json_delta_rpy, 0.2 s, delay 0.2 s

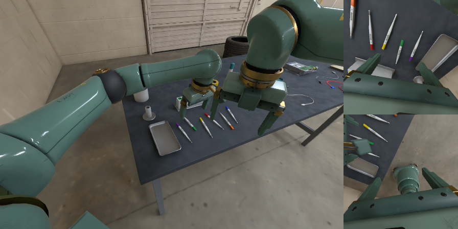R 475 -1 215, 0 0 -100, 0 -100 0, 110. L 597 148 98, 7 12 -99, -85 53 0, 103. Camera 178 37 471, 66 33 -68, 45 -89 0

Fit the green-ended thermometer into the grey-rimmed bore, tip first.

{"left": {"position": {"x": 3.0, "y": 2.5, "z": -28.8}, "rotation": {"roll": 0.0, "pitch": 0.2, "yaw": -0.8}, "grip": 0.25}}
